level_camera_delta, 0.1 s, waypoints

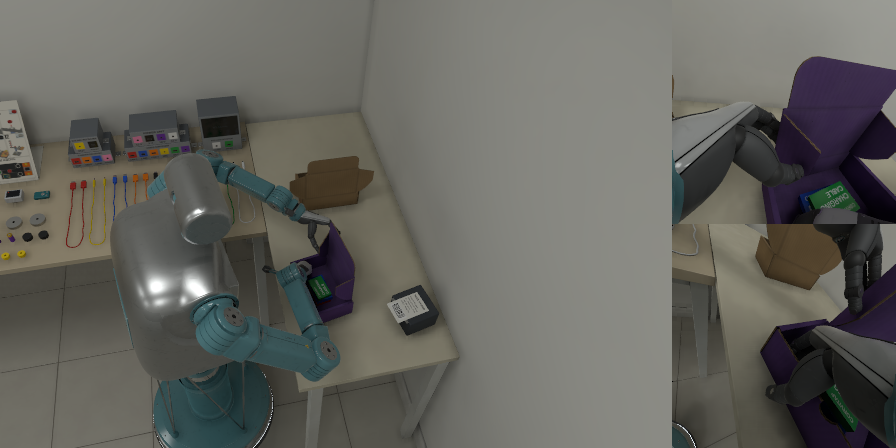R -38 1568 1010, -17 98 6, 56 5 83, 32, tips 15 23 125, 22 70 126, 4 69 124. L 58 1454 1080, 31 63 -71, -91 0 -41, 45, tips 15 -17 124, 21 -78 125, 4 -77 125. Base. Camera 2387, 5 78 63, 100 -6 0

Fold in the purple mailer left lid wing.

R498511496498500502507t500500500i500500500m500515506 L495500512506500502537t501522500i500483501m500482501 B500500500
